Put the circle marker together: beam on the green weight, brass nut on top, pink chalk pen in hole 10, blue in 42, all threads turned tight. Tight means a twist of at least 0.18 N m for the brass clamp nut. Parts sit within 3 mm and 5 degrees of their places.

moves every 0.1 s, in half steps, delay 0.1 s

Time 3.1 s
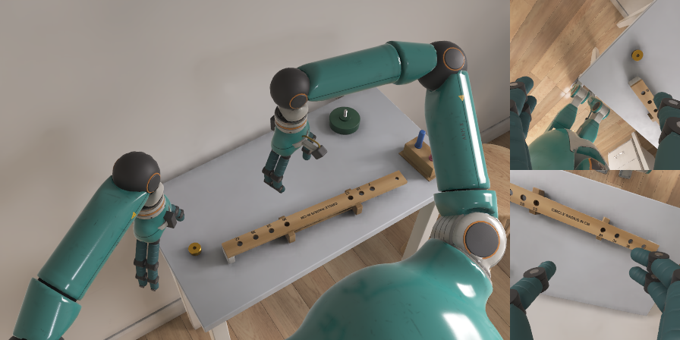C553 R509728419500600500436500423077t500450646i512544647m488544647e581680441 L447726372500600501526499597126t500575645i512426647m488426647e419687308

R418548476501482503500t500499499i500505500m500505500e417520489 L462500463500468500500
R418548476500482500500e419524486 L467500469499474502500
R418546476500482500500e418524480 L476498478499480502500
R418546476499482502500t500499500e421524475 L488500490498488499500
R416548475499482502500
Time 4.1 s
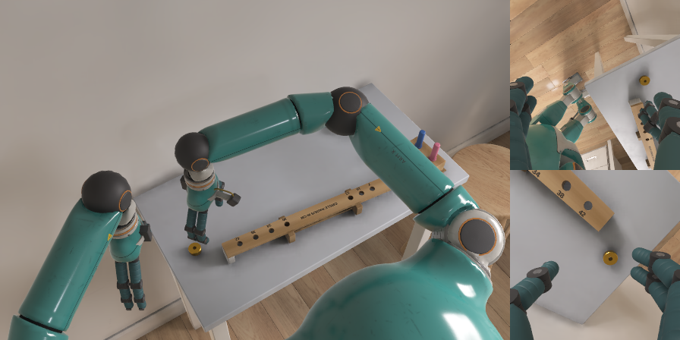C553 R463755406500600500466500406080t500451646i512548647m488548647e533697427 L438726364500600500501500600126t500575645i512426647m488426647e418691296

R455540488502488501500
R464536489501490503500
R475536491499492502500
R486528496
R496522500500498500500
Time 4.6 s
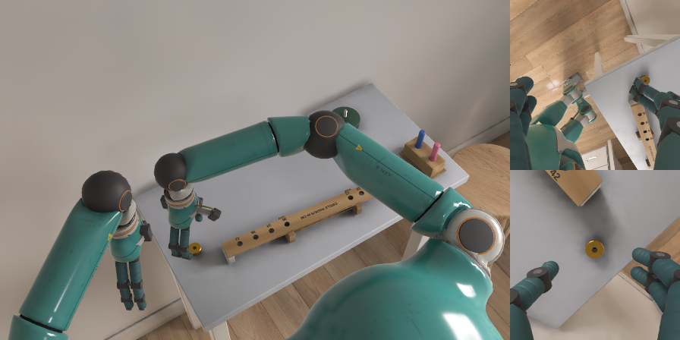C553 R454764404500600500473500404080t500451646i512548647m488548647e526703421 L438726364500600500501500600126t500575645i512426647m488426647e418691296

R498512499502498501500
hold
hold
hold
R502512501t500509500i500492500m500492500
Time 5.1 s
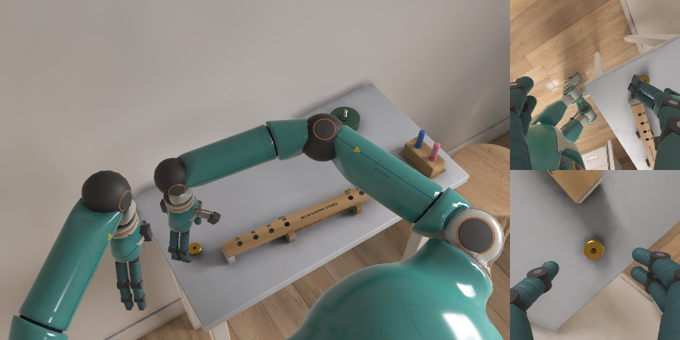C553 R454766404500600500474500403080t500451646i512548647m488548647e526705420 L438726364500600500501500600126t500575645i512426647m488426647e418691296

R502526504t500513500i500489500m500489500
R502534504i500488500m500488500
R501534503t500510500i500488500m500488500
R502534501t500511500i500488500m500488500
R502530501t500512500i500488500m500488500
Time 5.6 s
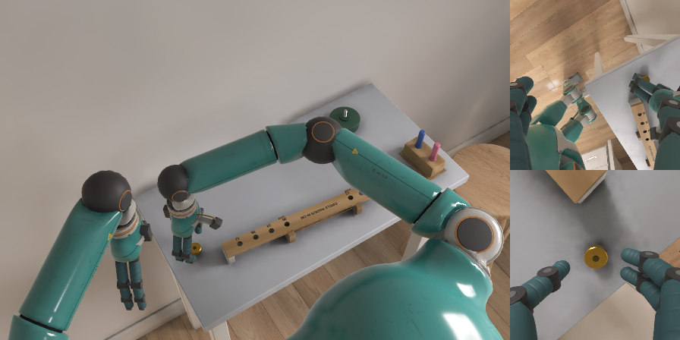C553 R454775404500600500474500403049t500467646i512533647m488533647e526709422 L438726364500600500501500600126t500575645i512426647m488426647e418691296

R502520501t500513500i500487500m500487500
R500512500t500503499i500498499m500498499
R500506500t500509497i500493498m500493498
Rt500504500i500496500m500496500
hold
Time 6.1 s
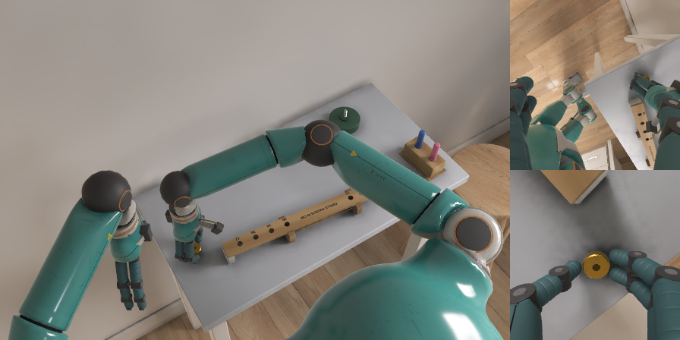C553 R454778404500600500474500403025t500480644i512521646m488521646e525711422 L438726364500600500501500600126t500575645i512426647m488426647e418691296

Rt500497501i500500501m500497501
R500498500t500507497i500495498m500495498 L502502501t500496500i500504500m500504500
R500490500t500516493i500488496m500489496e499486497 L510504506500498500500t500488500i500512500m500512500
R502478501t500517493i500488495m500488495 L522508517t500488500i500512500m500512500
R508466510500496500500t500513495i500490496m500490496 L537512524500496500500t500490500i500511500m500511500
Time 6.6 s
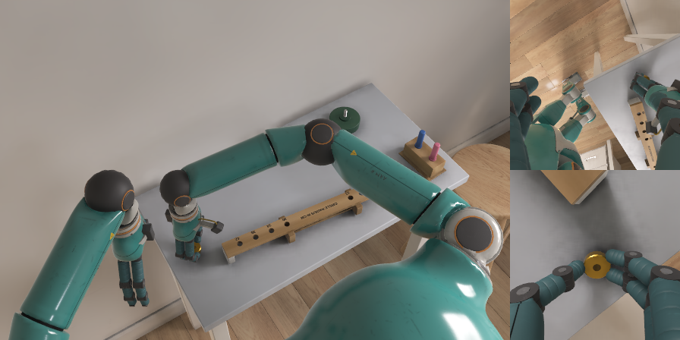C553 R454776404500600500474500403021t500482644i512519646m488519646e526709422 L441727366500600500500500600112t500565646i512436647m488436647e418690298

R518460521498492499500t500513495i500488496m500488496 L550516532500492500500t500493500i500504500m500504500
R532456535500488500500t500514495 L561518542500490500500t500494500i500504500m500504500e508476555
R545458548500486500500t500515494i500488496m500487496 L571522548500490500500t500500501i500501500m500501500e512472567
R555462559500484500500 L578524552500490500500t500495502i500510501m500510501e515474576
R562466566500484500500 L581526555500488500500t500499500i500503500m500503500e520476584
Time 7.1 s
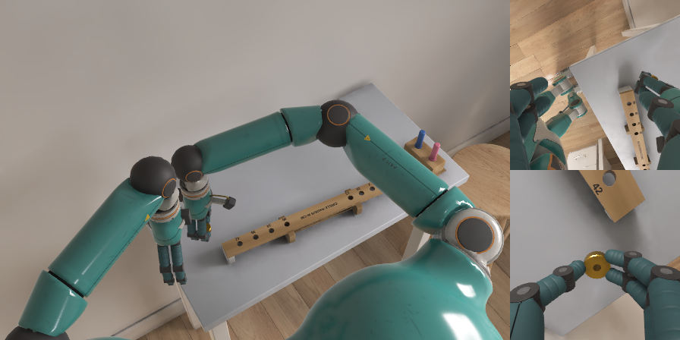C553 R464765415500600500485500401020t500481644i512519646m488519646e536703431 L458732377500600500492500600099t500559647i512443647m488443647e420684314

R566468568500484500500 L581526555500488500500t500497499i500503500m500503500e526476586
R566470568498482499500 L581526555501488498500t500487499i500509500m500509500e530480586
R567472569498482499500 L581526555501488498500t500500499i500501500m500501500e536484588
R566472571501484498500t500514495m500488496 L581526555501488498500t500503499i500497499m500497499e542488586
R566472568501484498500 L581526555501490498500e549490583
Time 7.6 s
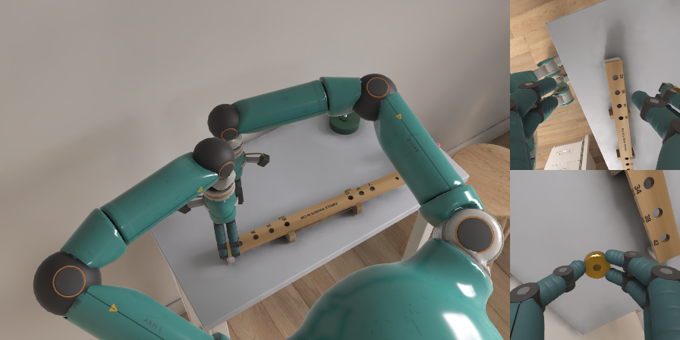C553 R483757433500600500501500400020t500481644i512519646m488518646e556699443 L480740393500600500480500598088t500553646i512448647m488448647e430679338

R566472568500482500500 L581526555500490500500
R564472570500482500500 L581526555500488500500i500498500m500498500
R566472571500484500500i500489497m500489496e566492516 L581526555501488498500
R566472568500484500500e562488511 L581526555501488498500
R566472568501484498500e561492508 L580528554500488500500
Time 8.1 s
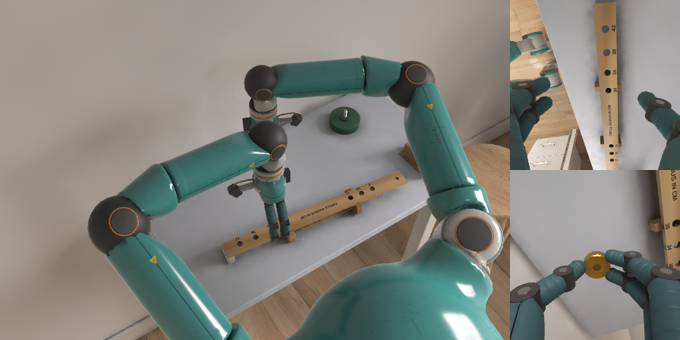C553 R499750450499600500516500401020t500481644i512519646m488519646e571697448 L500746406500600500471500596096t500557645i512444647m488444647e443678356

R566472571501482498500t500513496i500490497e555496507 L575528550500490500500
R566472571500482500500t500512496m500490497e554496504 L566528545501492498500
R566472568500484500500 L559530538501492498500
R566472568501484498500t500512496i500491497m500491497 L550530532503492499500
R564472570501482498500t500511496 L539530525502494501500
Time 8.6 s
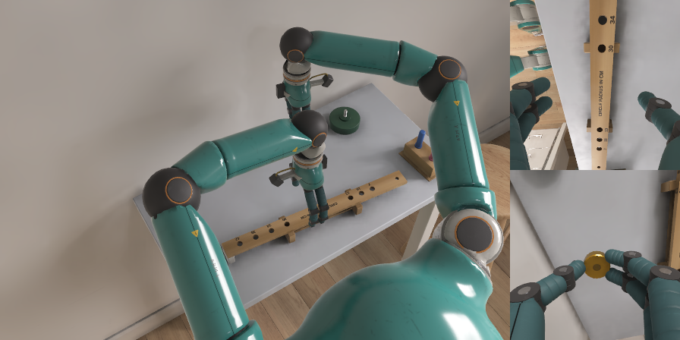C553 R519742471500600500533500406020t500481645i512519646m488519646e589696449 L520755420500600500462500592096t500557645i512444647m488444647e463683374

R564472570500482500500i500492497 L526530519500494500500
R566474568500484500500t500510496m500492497 L514526511
R566474568500484500500e524494496 L507522504501498498500
R562478563501484498500e517492496 L503512499
R556482557501486498500e511496498 L500504500
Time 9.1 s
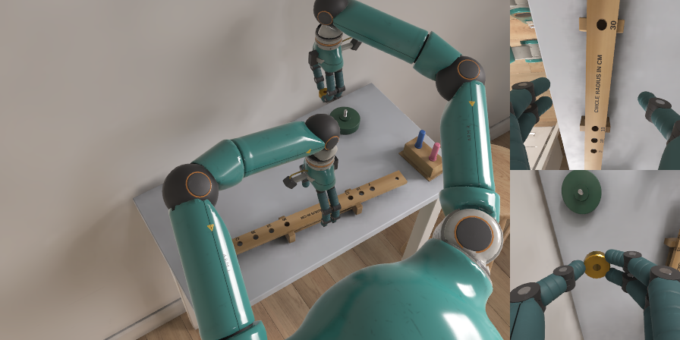C553 R537735489500600499547500412021t500481645i512519646m488519646e596696449 L524761422500600500459500591096t500557645i512444647m488444647e467686377

R547488552500488500500
R544494547500488500500
R536502537503490499500
R528510530503492499500
R519516519500494500500
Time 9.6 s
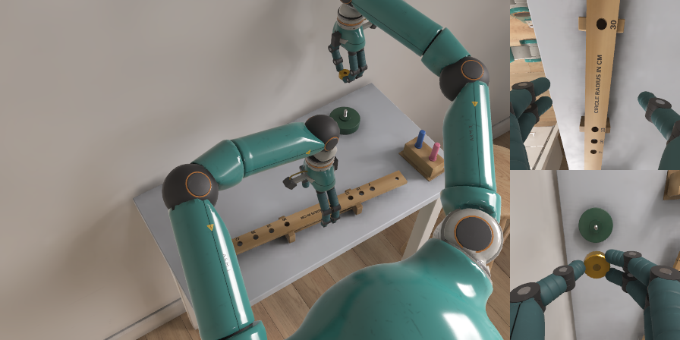C553 R548734500500600500556500417021t500481645i512519646m488519646e598697449 L524761422500600500459500591096t500557645i512444647m488444647e467686377

R508518510
hold
R500502500
hold
hold
L499514502t500490500i500508500m500508500
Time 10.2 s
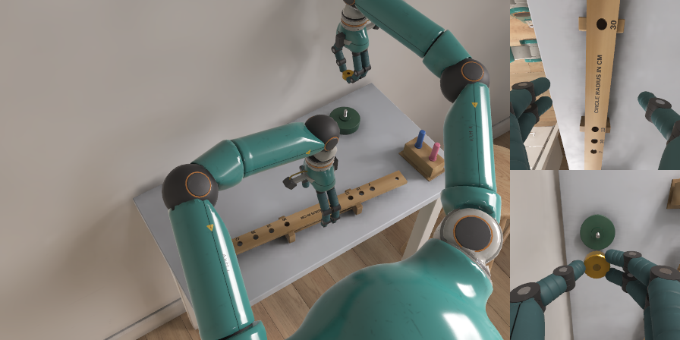C553 R550737501500600500557500418021t500481645i512519646m488519646e598698449 L524761422500600500459500591096t500557645i512444647m488444647e467686377

L496530502t500487500i500512500m500512500
L494540501i500512500m500512500
L496542502i500512500m500512500
L496540502t500497500i500512500m500512500
L497534501t500497500i500512500m500512500
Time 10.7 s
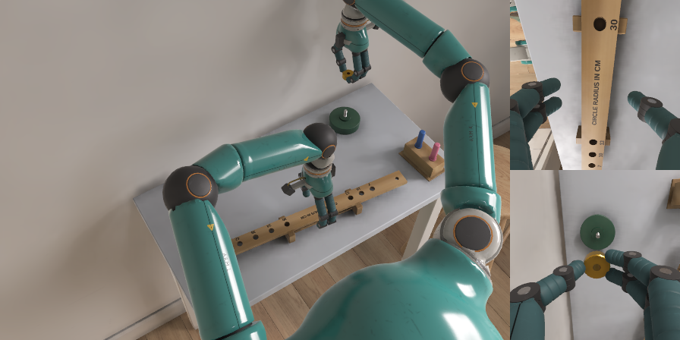C553 R550737501500600500557500418021t500481645i512519646m488519646e598698449 L523770423500600500459500591069t500544645i512458647m488458647e466691379

L500524500t500494500i500512500m500512500
L500514500t500490500i500512500m500512500
L500506500t500488500i500512500m500512500
L500502500t500488500i500505500m500505500
Lt500488500i500505500m500505500
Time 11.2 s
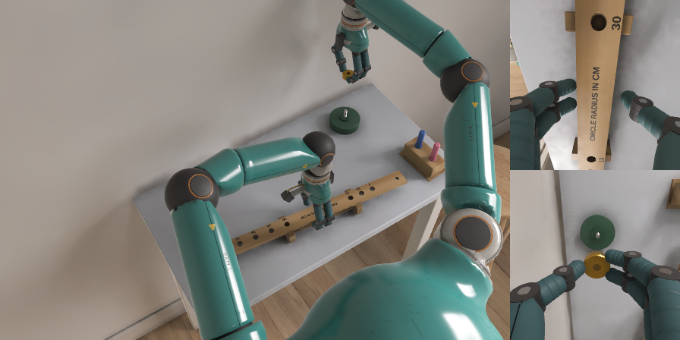C553 R550737501500600500557500418021t500481645i512519646m488519646e598698449 L523775423500600500459500591041t500533645i512475647m488475647e467693380

Lt500497499i500504499m500504499
Lt500489496i500512496m500512496
L500494500500498500500t500480492i500520493m500520493
L500482500t500477492
L496468509500494500500t500477492i500518494m500518494
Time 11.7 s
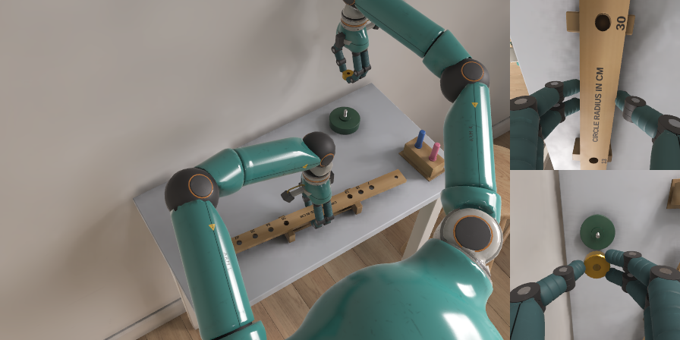C553 R550737501500600500557500418021t500481645i512519646m488519646e598698449 L523774423500600500458500591032t500528645i512479646m488479646e466692380

L492460523500488500500
L487458546500480500500
L480462568499476502500t500478493i500517495m500517495
L475472579500474500500
L475480584500472500500
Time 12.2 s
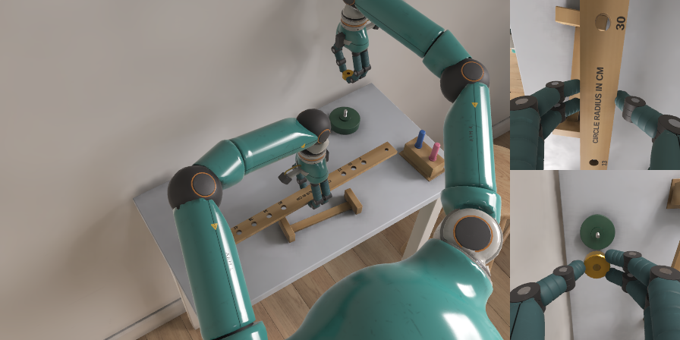C553 R550737501500600500557500418021t500481645i512519646m488519646e598698449 L519764435500600500444500583032t500528645i512479646m488479646e471692381

L474488581500474500500t500480493i500516494m500516494
L477496573502478501500m500516495
L481506559502482501500t500481494i500515495m500515495
L486514548500484500500t500482494
L491520532500486500500
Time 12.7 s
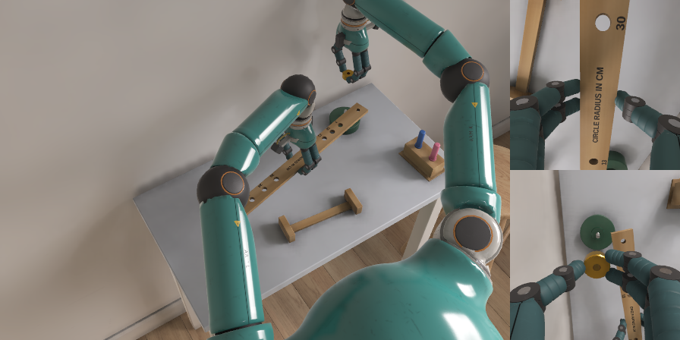C553 R550737501500600500557500418021t500481645i512519646m488519646e598698449 L513762454500600500428501570032t500528645i512479646m488479646e483702387

L495522516502490501500m500514495
L496514507
L499506502
hold
hold
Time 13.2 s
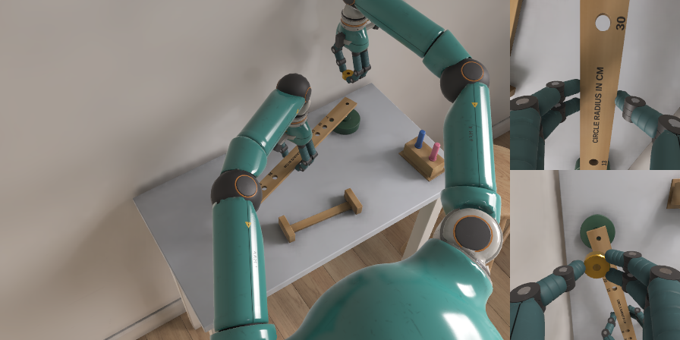C553 R550737501500600500557500418021t500481645i512519646m488519646e598698449 L512766457500600500424500565032t500528645i512479646m488479646e485705388

R500502500
R501508498 L497496501497500501500
R501516498 L496494500493500500500
R501526498 L498500499
R501534498 L498506499
